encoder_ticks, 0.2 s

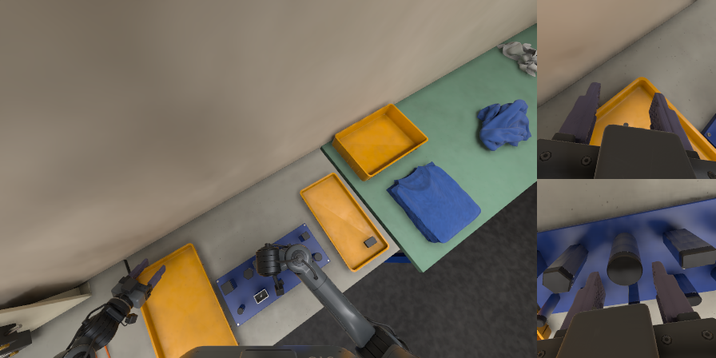R joints -10 7 -40 103 -55 -92 64, 214 -1 136, 0 0 -100, 53 -85 0, 58. L joints -67 64 -14 108 30 9 44, 194 406 170, 75 -25 -62, -31 -95 0, 59. Torso joints 664. Base. Head 0 69. Camera 216 0 971, 36 0 -93, 0 -100 0
1938,2124,1587,3217,1427,1005,2772,58,1291,2777,1885,3275,2388,2152,2544,59,664,0,0,2048,2048,2831

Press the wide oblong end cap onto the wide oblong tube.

1908,2124,1634,3247,1413,994,2740,58,1292,2777,1884,3276,2388,2152,2543,59,664,0,0,2048,2047,2831
